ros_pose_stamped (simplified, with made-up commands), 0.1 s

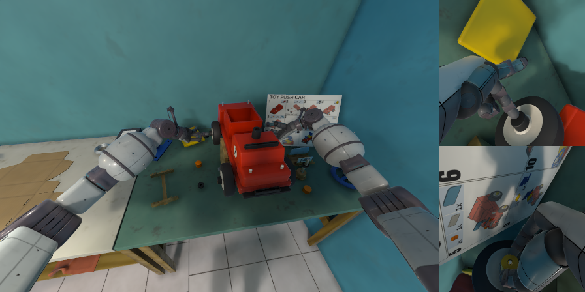R 877 -375 920, 40 91 1, 0 1 -100, 12, tips 23 34 153, 24 77 154, 9 56 79. L 874 -38 922, 13 -97 -19, -48 -23 85, 0, tips 81 -108 104, 25 -63 154, 8 -54 93. Base. Head -9 41. Camera 215 -13 1413, 74 -11 -66, -15 -99 0
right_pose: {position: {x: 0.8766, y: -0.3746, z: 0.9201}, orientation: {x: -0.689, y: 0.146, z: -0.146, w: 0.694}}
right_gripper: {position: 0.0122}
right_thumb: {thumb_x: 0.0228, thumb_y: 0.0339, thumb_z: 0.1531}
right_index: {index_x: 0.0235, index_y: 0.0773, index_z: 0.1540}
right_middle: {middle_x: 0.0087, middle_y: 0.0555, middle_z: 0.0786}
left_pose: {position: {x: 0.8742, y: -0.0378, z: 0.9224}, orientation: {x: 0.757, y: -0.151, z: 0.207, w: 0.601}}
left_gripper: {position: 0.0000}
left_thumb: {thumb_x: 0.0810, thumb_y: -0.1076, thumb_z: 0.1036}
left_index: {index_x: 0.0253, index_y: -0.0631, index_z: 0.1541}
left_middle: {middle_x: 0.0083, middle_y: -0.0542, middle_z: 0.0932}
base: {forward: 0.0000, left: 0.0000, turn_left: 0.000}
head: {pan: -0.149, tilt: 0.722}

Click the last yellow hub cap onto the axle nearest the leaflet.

right_pose: {position: {x: 0.8774, y: -0.3741, z: 0.9191}, orientation: {x: -0.691, y: 0.143, z: -0.144, w: 0.694}}
right_gripper: {position: 0.0000}
right_thumb: {thumb_x: 0.0245, thumb_y: 0.0659, thumb_z: 0.1420}
right_index: {index_x: 0.0285, index_y: 0.0485, index_z: 0.1421}
right_middle: {middle_x: 0.0087, middle_y: 0.0556, middle_z: 0.0786}
left_pose: {position: {x: 0.8748, y: -0.0381, z: 0.9223}, orientation: {x: 0.756, y: -0.152, z: 0.207, w: 0.602}}
left_thumb: {thumb_x: 0.0330, thumb_y: -0.0506, thumb_z: 0.0956}
left_index: {index_x: 0.0253, index_y: -0.0591, index_z: 0.1531}
left_middle: {middle_x: 0.0083, middle_y: -0.0548, middle_z: 0.0934}
base: {forward: 0.0001, left: 0.0000, turn_left: 0.000}
head: {pan: -0.152, tilt: 0.720}
